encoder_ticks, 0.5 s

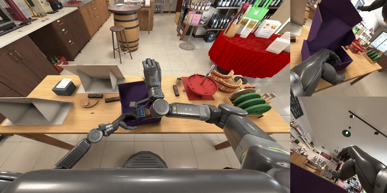R joints 54 27 -81 122 -49 -77 85, 482 -1 1163, 93 18 -31, 30 5 95, 45, tips 15 17 125, 21 77 125, 4 77 125, -12 77 122, -28 80 109. L joints -15 37 -24 118 83 -24 15, 304 57 909, -7 -93 -36, -100 8 -2, 45, tips 15 -17 124, 21 -77 125, 4 -77 125, -13 -77 122, -28 -79 109. Torso joints 379. Base. Head 0 52. Camera 65 0 1464, 62 0 -78, 0 -100 0
2660,2360,1126,3441,1486,1176,3015,45,15,17,125,21,77,125,4,77,125,-12,77,122,-28,80,109,1883,2468,1779,3385,2987,1771,2222,45,15,-17,124,21,-77,125,4,-77,125,-13,-77,122,-28,-79,109,379,0,0,2048,2048,2635

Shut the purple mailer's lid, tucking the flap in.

2613,2375,1076,3451,1408,1151,3046,45,15,17,125,21,76,125,4,77,125,-12,77,122,-28,80,109,1882,2462,1777,3368,3043,1768,2184,44,15,-17,124,21,-77,125,4,-77,125,-13,-77,122,-30,-79,109,378,0,0,2048,2049,2634
